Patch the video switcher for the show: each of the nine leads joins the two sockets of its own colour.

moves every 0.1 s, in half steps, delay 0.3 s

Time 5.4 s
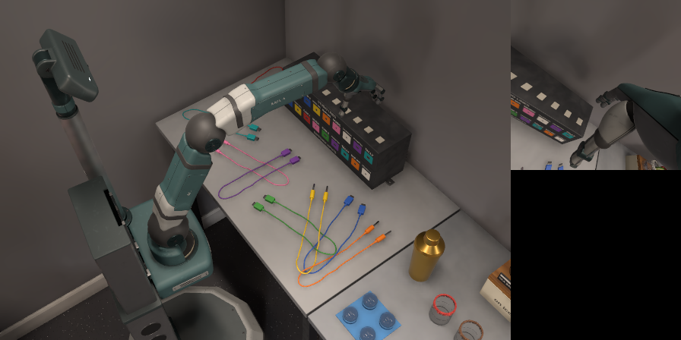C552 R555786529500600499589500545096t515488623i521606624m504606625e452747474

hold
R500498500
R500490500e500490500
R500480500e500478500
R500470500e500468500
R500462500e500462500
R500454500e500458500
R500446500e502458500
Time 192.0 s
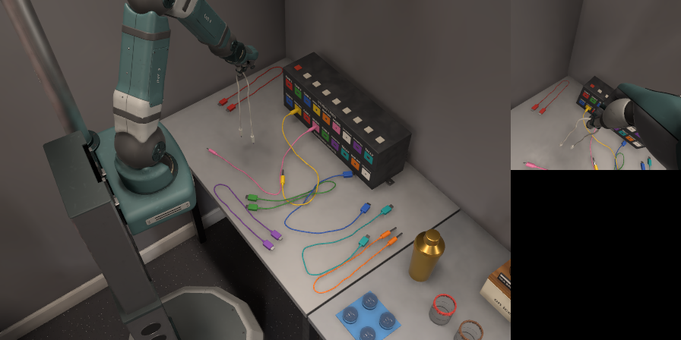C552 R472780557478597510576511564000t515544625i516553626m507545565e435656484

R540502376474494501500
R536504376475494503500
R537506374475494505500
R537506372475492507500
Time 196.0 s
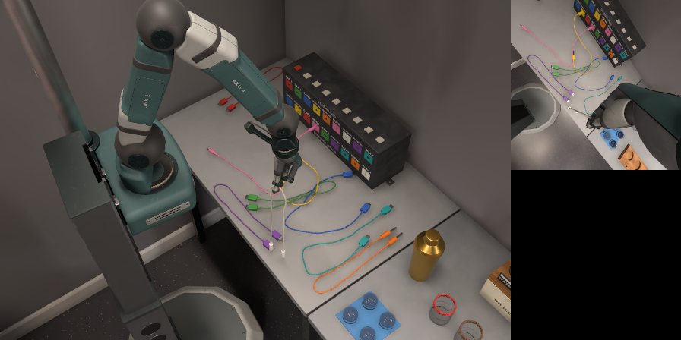C552 R494785458462583458561556556000t515544625i516553626m507545564e446655458

hold
hold
hold
hold
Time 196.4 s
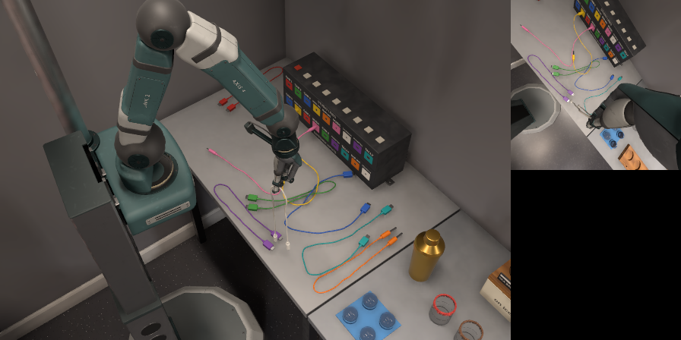C552 R494785458462583458561556556000t515544625i516553626m507545565e446655458

hold
hold
hold
hold
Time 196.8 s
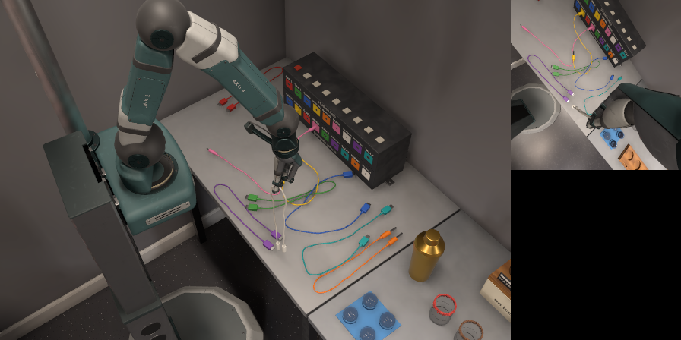C552 R494785458462583458561556556000t515544625i516553626m507545565e446655458

hold
hold
hold
hold
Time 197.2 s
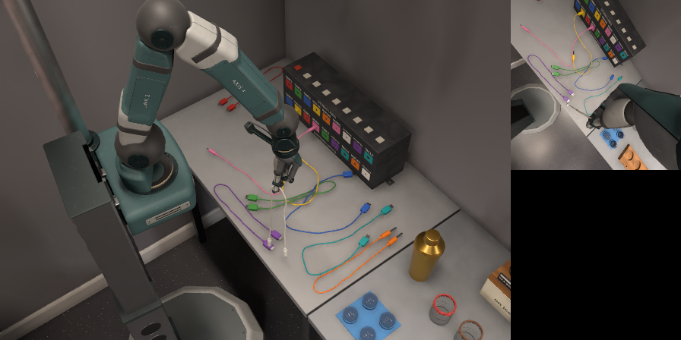C552 R494785458462583458561556556000t515544625i516553626m507545564e446655458

hold
hold
hold
hold
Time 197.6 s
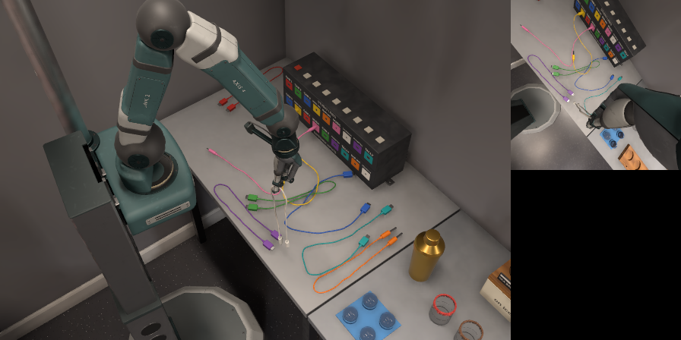C552 R494785458462583458561556556000t515544625i516553626m507545564e446655458

hold
hold
hold
hold
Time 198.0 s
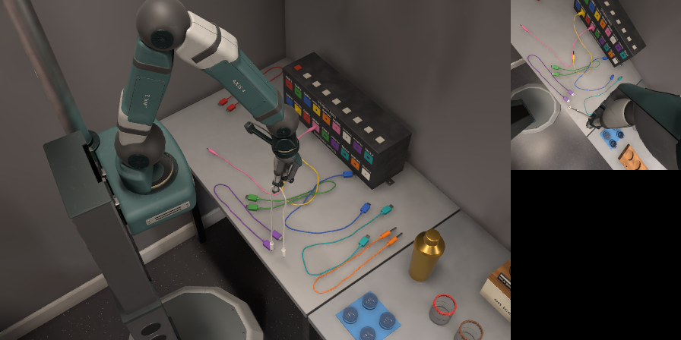C552 R494785458462583458561556556000t515544625i516553626m507545565e446655458

hold
hold
hold
hold
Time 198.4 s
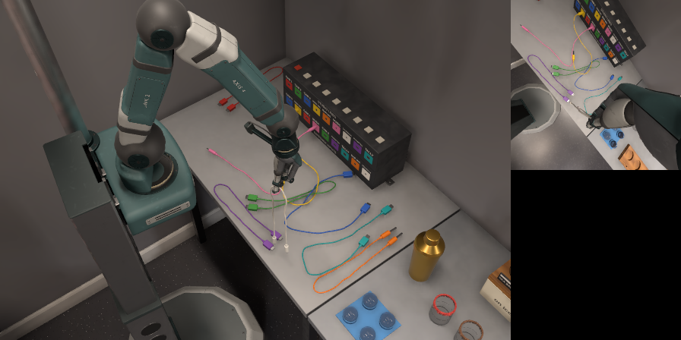C552 R494785458462583458561556556000t515544625i516553626m507545564e446655458

hold
hold
hold
hold
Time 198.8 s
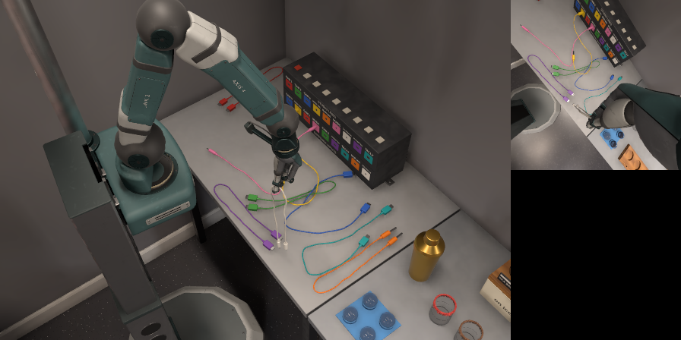C552 R494785458462583458561556556000t515544625i516553626m507545565e446655458

hold
hold
hold
hold
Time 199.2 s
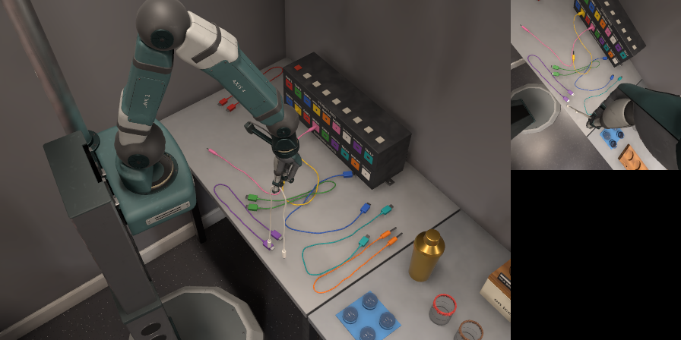C552 R494785458462583458561556556000t515544625i516553626m507545564e446655458

hold
hold
hold
hold
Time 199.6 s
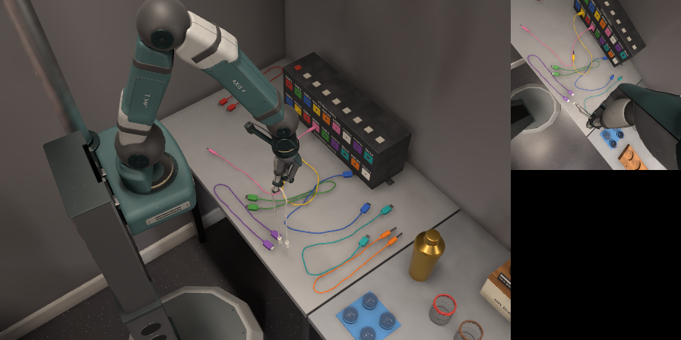C552 R494785458462583458561556556000t515544625i516553626m507545564e446655458

hold
hold
hold
hold
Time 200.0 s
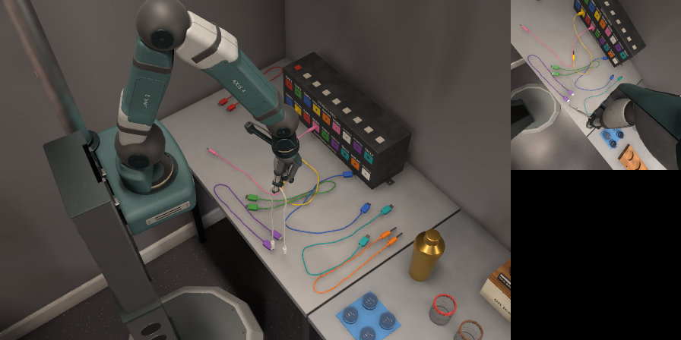C552 R494785458462583458561556556000t515544625i516553626m507545564e446655458

hold
R499506494500498500500
R498516488500496500500
R498522486500496500500
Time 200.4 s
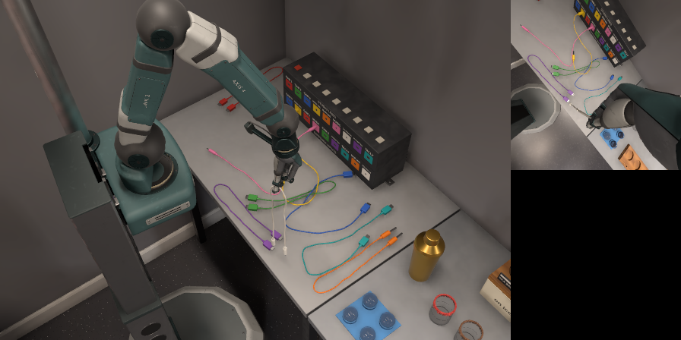C552 R494785458462583458561556556000t515544625i516553626m507545565e446655458

R500524486500496500500
R500524488
R501520490500500500500
R502516496
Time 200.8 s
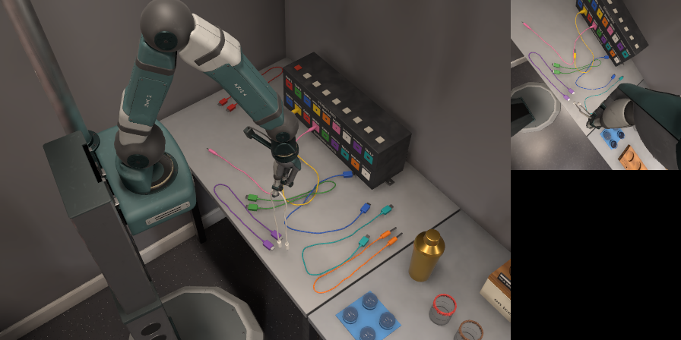C552 R494788455463583457560556557000t515544625i516553626m507545564e449656457

R506514503500500498500
R507512509499494492500
R510512515500490484500
R515512522500492482500
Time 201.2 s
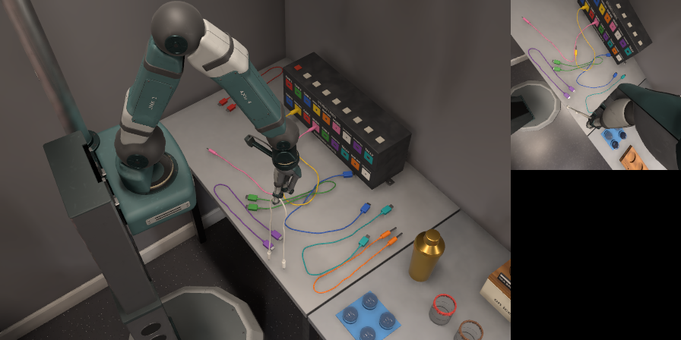C552 R494793454463582457560556557000t515544625i516553626m507545564e453658457

R525512527503494480500
R534514535503496480500
R540518546505496480500
R551524559505494474500
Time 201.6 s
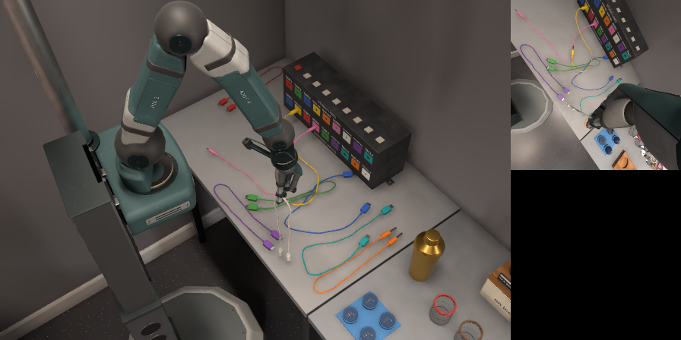C552 R497796458475586456562550561000t515544625i516553626m507545564e454658459

R559530570508492467500
R561542570511492463500
R558552568513494463500
R554562565514498472500
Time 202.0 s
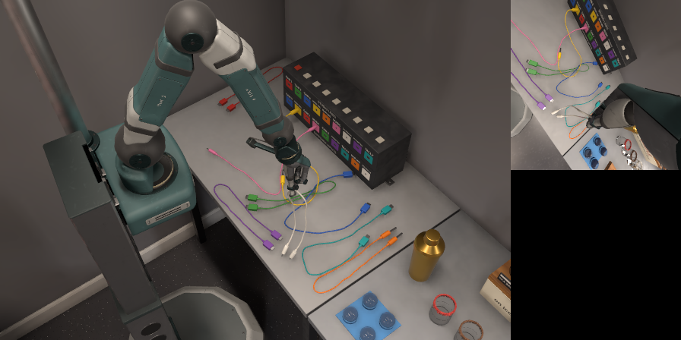C552 R508800468492590458567536565000t515544625i516553626m507545564e461662464

R554568564513500479500
R554570564512500481500
R553570561512500483500
R555572562511500491500
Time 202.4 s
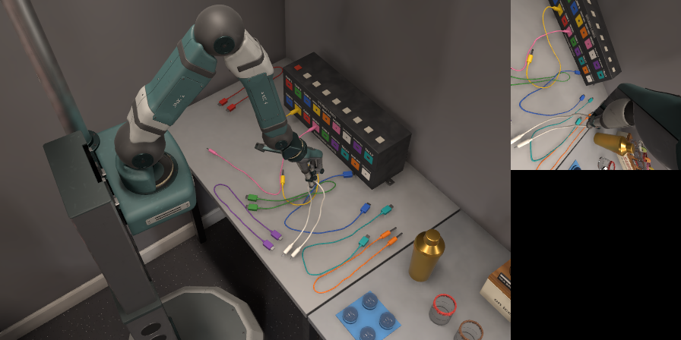C552 R521812482514593466571515569000t515544625i516553626m507545564e475675472

R555574560508500497500
R548580553506500501500
R539588543506500501500
R530596536
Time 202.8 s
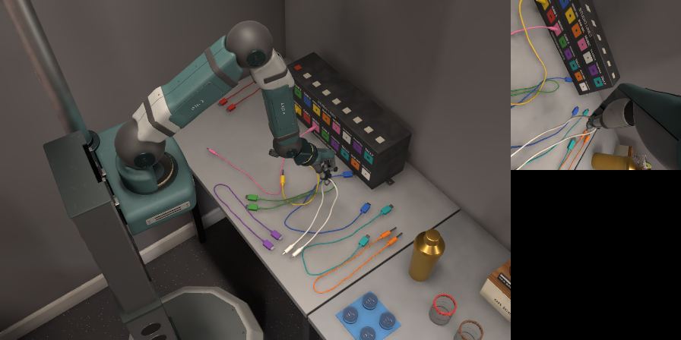C552 R534827495521594473572503570000t515544625i516553626m507545564e487692481

R524602529502498498500
R523604525502498500500
R523602523504500501500
R520586521
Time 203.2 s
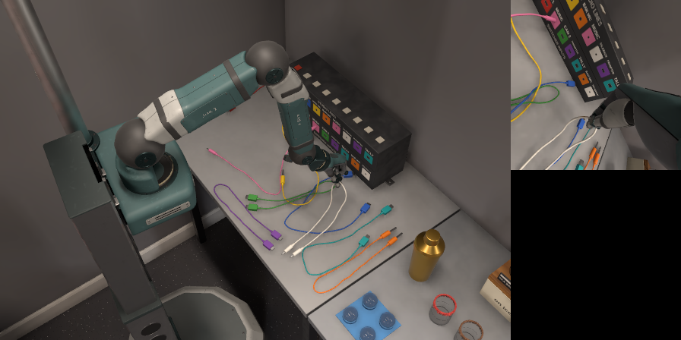C552 R542847503521595476572502570000t515544625i516553626m507545564e494713486

R512568516
R505538509
R502512502
hold
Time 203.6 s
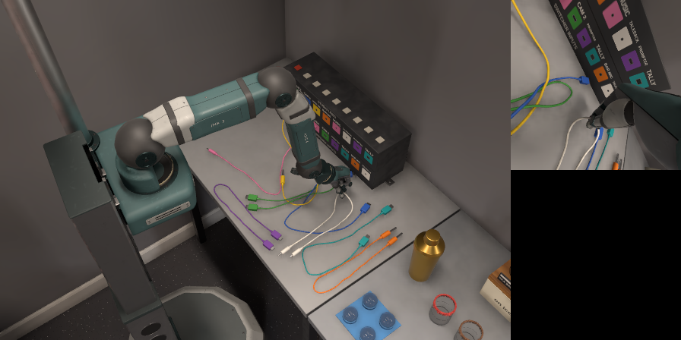C552 R547867508520595478572501570000t515544625i516553626m507545564e496732488

hold
Rt501509497i501493497m500500501
Rt501499499i500500499m500498503
Rt500488499i499509499m500499504
R500500500t501484499i499512499m500499508
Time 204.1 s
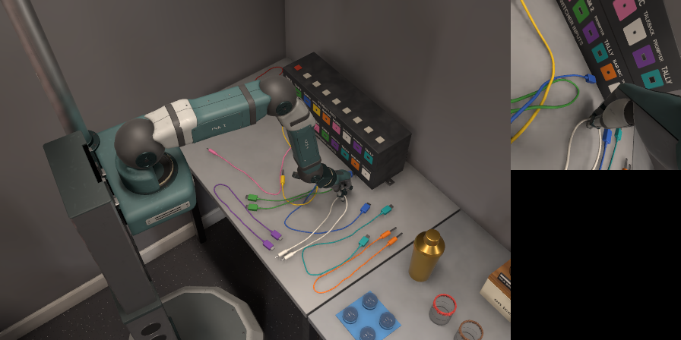C552 R547870509521595478571501570000t515544625i516553626m507545564e496734488

Ri499511500
hold
Ri500502500m500500502
hold
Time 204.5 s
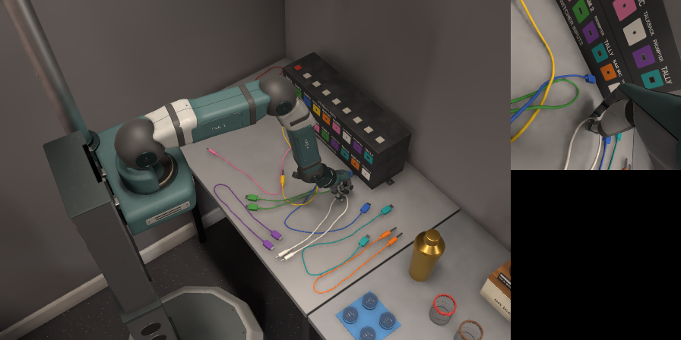C552 R547870509521595478571501570004t515533624i516562625m507543571e496734489

hold
hold
R498482504
R493452509500498500500
R470442526498492500500
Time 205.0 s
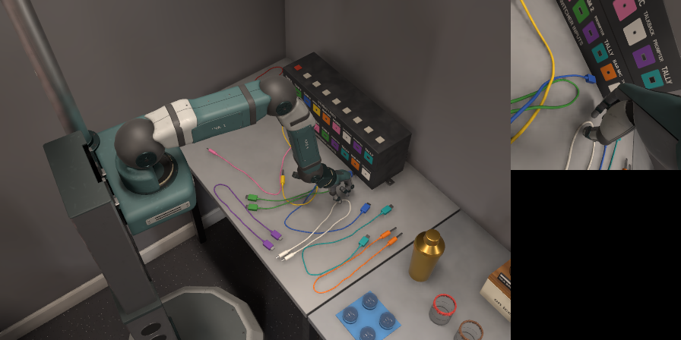C552 R547870509521595478571501570011t515528624i516565625m507543574e496734489

R441456549498482498500
R417476568497474496500t500496500i500504500
R403492578497470496500
R397500581497468496500
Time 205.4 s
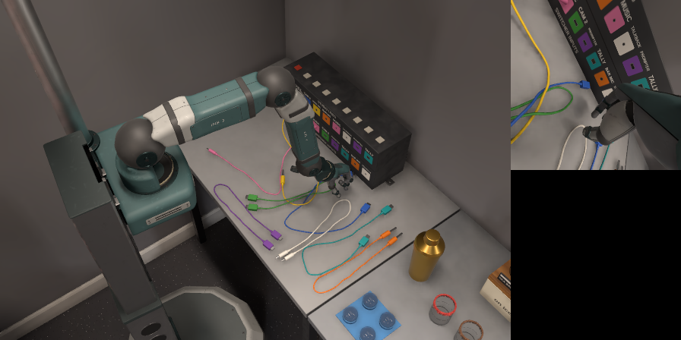C552 R543861513522595479568501573011t515528624i516565625m507543574e493723493

R394502583497466496500
R394502585499464496500
R394502585499464494500
R394502585499464494500
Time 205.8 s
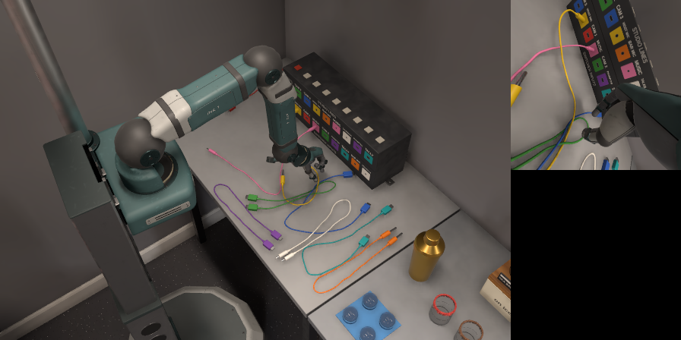C552 R522859529530594482550500587016t515525624i516569625m507543574e484721507

R394502585499464496500
R400502590499464496500
R405504595501464494500
R414504602501466494500
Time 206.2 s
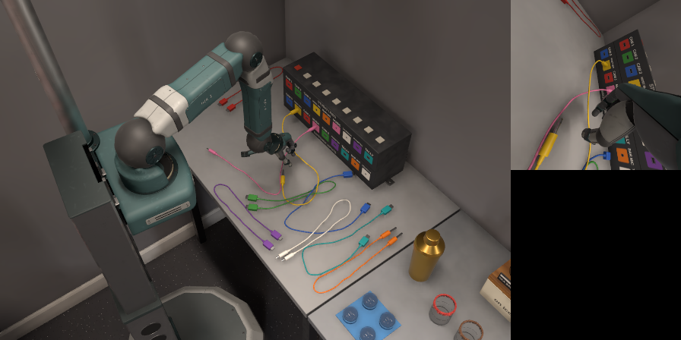C552 R501859547538592490524500597017t515524624i516569625m507543574e471721521

R423504609501468494500
R429504614501470494500
R431506614501470494500
R431504614503472494500
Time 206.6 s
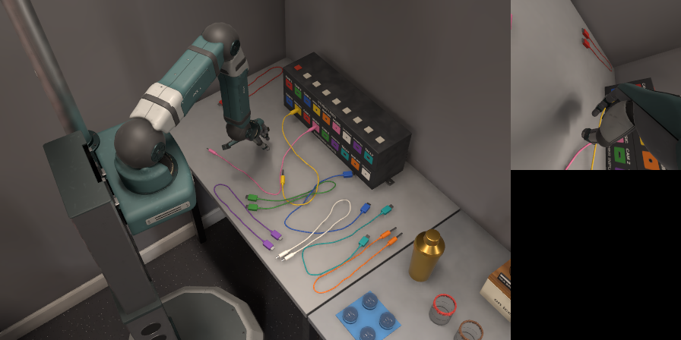C552 R482860568544590501498500600017t515524624i516569625m507543574e457724531

R431504614503474494500
R429504614503476494500
R431504614503476494500
R439504599503480494500
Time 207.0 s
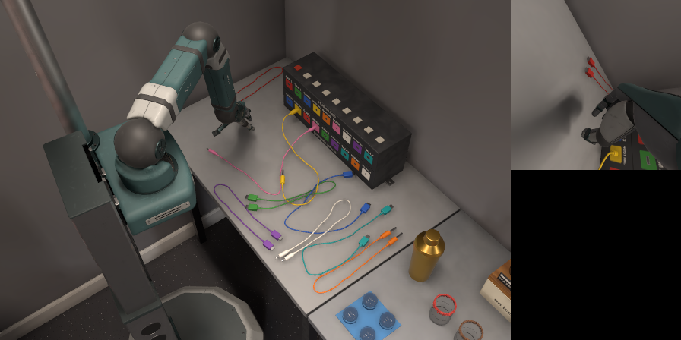C552 R468861593547588511477500597017t515524624i516569625m507543574e444729537

R450502576502484496500
R468500548502490498500
R485500520
hold
